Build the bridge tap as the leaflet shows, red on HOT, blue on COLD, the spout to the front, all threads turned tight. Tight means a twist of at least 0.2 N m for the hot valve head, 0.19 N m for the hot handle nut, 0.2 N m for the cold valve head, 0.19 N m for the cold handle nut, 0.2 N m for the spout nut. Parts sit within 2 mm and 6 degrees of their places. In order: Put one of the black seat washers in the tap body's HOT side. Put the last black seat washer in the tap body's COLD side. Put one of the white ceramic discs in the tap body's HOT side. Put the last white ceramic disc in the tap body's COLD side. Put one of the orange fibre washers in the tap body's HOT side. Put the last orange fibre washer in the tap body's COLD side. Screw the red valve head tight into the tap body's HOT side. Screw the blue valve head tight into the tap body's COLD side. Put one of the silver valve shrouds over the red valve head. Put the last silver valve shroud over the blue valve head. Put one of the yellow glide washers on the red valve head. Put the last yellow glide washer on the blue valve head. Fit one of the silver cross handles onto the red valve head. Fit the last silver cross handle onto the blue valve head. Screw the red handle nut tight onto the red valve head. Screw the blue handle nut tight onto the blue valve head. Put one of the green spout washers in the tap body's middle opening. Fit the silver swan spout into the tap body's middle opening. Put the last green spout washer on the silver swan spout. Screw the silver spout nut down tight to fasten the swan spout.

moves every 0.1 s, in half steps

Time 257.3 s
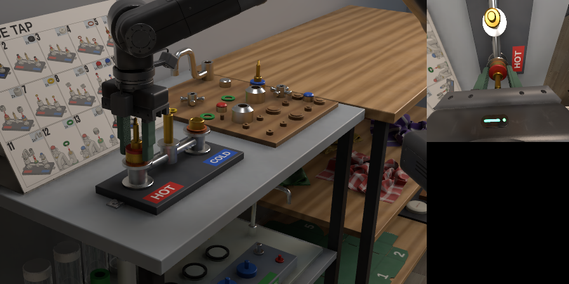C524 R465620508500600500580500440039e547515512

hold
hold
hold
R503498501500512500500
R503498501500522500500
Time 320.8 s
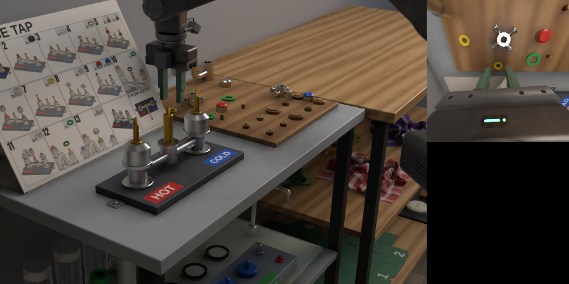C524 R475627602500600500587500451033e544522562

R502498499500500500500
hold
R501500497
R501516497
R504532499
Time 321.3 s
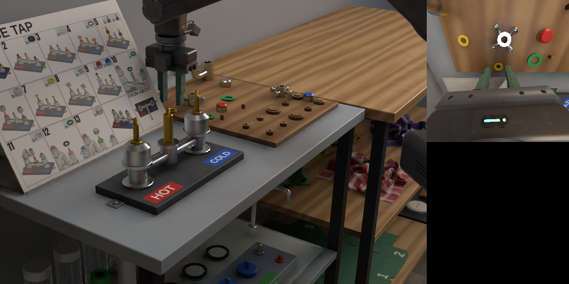C524 R475630602500600500587500451033e544523562

R504532501
R502518499
R501506497
hold
hold
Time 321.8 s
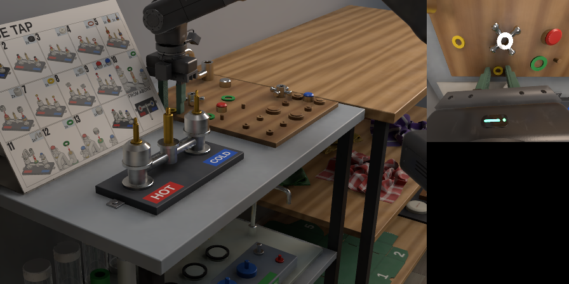C524 R475634602500600500587500451033e543525563

R502498499500500500494
hold
hold
hold
R504498499500500500494
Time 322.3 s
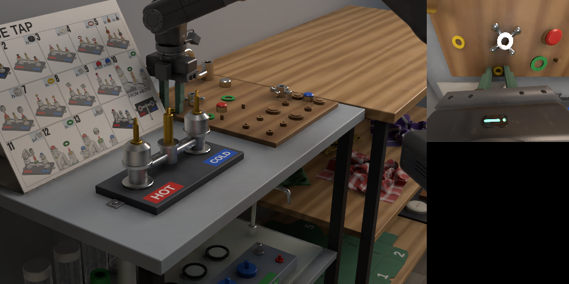C524 R475634602500600500587500451021e543525563

hold
R502498499500500500494
hold
hold
hold
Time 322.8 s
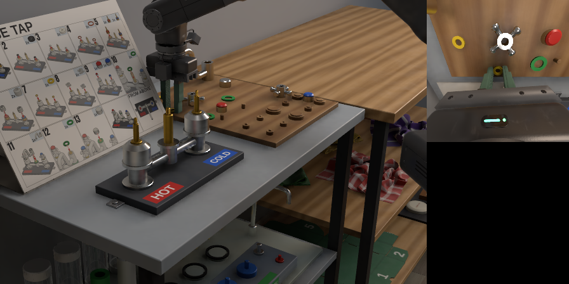C524 R475634602501600500587500451021e543525563

hold
R501498497501500502504
R503496497
R503496497500500500500
hold
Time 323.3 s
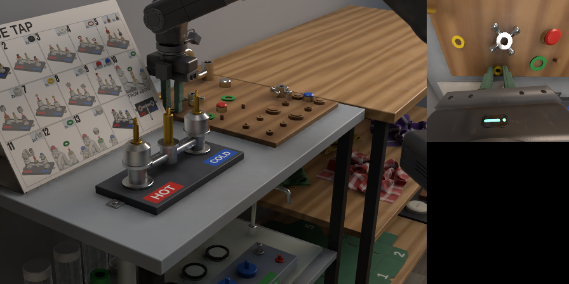C524 R475634602500600500587500451021e543525563

hold
R502492499
R502482499
R503466497
R503448497
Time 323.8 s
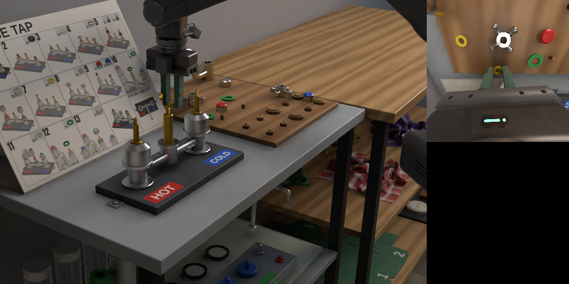C524 R475630602500600500587500451021e544523562

R506426492500496500500
R510412486500490500500
R518418471500480500500
R526436456500470500500
R522458435500464500500
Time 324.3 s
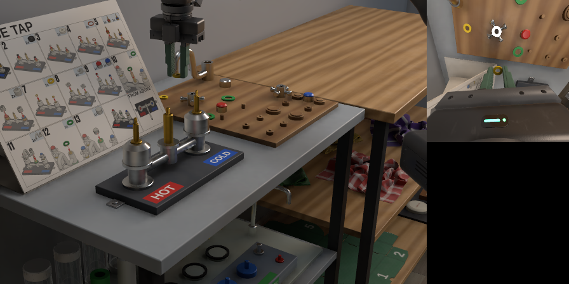C524 R479611596500600500593500464021e552509557

R514474416499464498500
R502482405499464498500
R495484403500464500500
R489482403500464500500
R486484402498466501500
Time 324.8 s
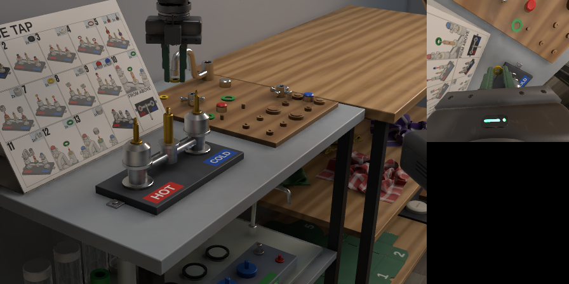C524 R479605571500600500600500498021e556502544

R482482403498466501500
R483482405500464500500
R483482405500464500500
R482484403498464501500
R480484403498464501500
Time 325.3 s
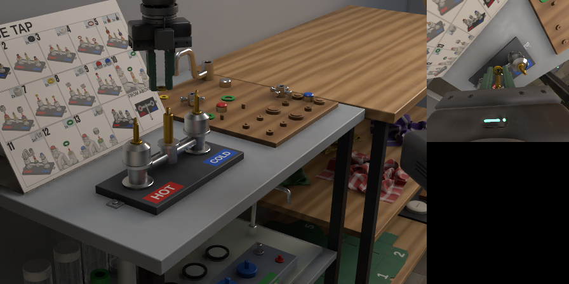C524 R473601542500600500594500535021e556501531

R480484403500464500500
R481484405500466500500
R481482405500466500500
R481486405498470501500
R483492411498476501500
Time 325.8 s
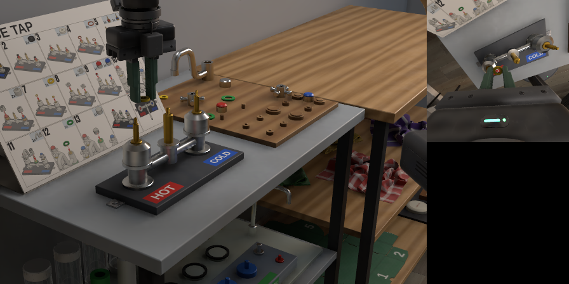C524 R467597516500600500579500562021e554504518

R487502433500486500500
R491512459500494500500
R497510482
hold
R503498501
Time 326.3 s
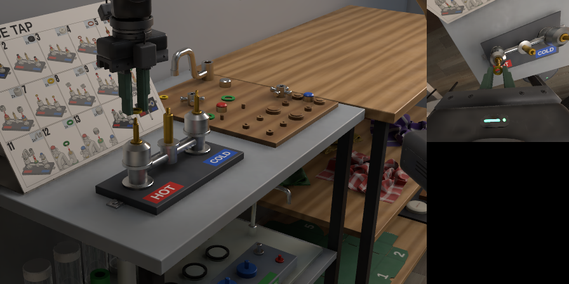C524 R465598508500600500576500565021e552508513

hold
hold
hold
R501498504
hold
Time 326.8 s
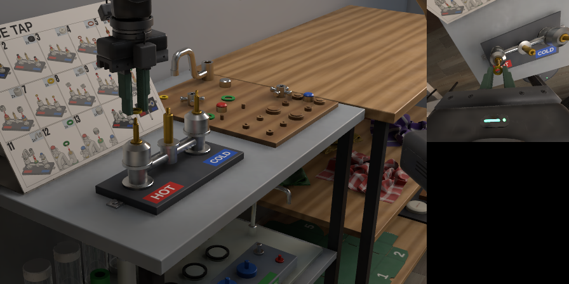C524 R465599508500600500576500565021e552508513

R501500504
hold
hold
R503498501
R503500501
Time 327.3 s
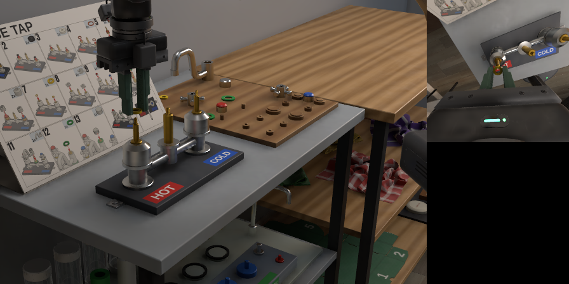C524 R465599508500600500576500565021e552508513

R503504501
R503512501
R503522501
R503526501
R501524502
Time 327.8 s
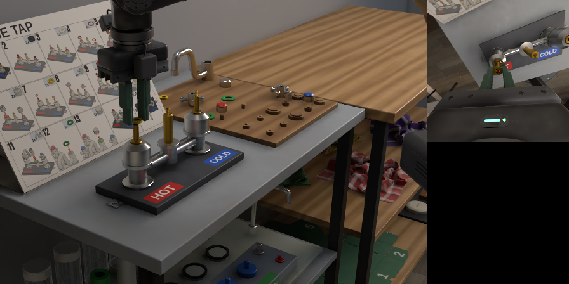C524 R465604508500600500576500565021e551509513

R501524502
R503532501
R503532501
R503524501
R503512501500500500511
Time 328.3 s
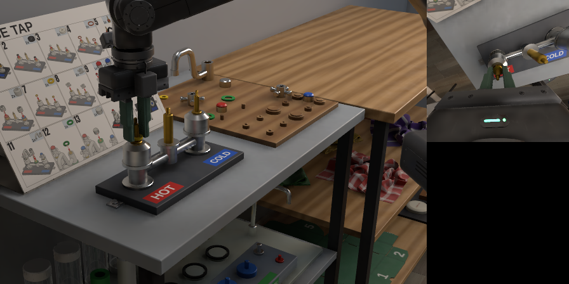C524 R465611508500600500576500565021e549512512

R503504501
hold
hold
hold
hold
